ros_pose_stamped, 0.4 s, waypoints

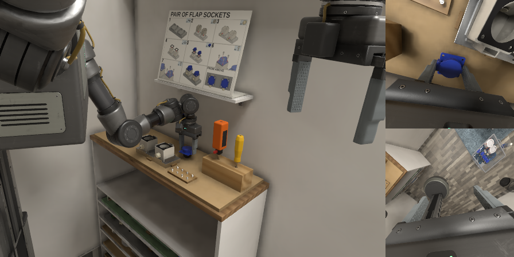R 442 -395 467, 0 0 -100, 0 -100 0, 110. L 516 374 59, 2 0 -100, -54 84 -1, 59. Base. Camera 163 -661 570, 32 88 -35, 95 -32 5
right_pose: {position: {x: 0.4417, y: -0.3952, z: 0.4670}, orientation: {x: 1.000, y: 0.000, z: -0.001, w: 0.000}}
right_gripper: {position: 0.1100}
left_pose: {position: {x: 0.5155, y: 0.3737, z: 0.0589}, orientation: {x: -0.283, y: 0.959, z: -0.001, w: 0.011}}
left_gripper: {position: 0.0590}
base: {forward: 0.0000, left: 0.0000, turn_left: 0.000}

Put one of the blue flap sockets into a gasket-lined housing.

right_pose: {position: {x: 0.4413, y: -0.3956, z: 0.4669}, orientation: {x: 1.000, y: 0.000, z: 0.000, w: 0.000}}
left_pose: {position: {x: 0.5093, y: 0.3723, z: 0.0901}, orientation: {x: -0.275, y: 0.925, z: -0.008, w: 0.261}}
left_gripper: {position: 0.0493}
base: {forward: 0.0000, left: 0.0001, turn_left: 0.000}
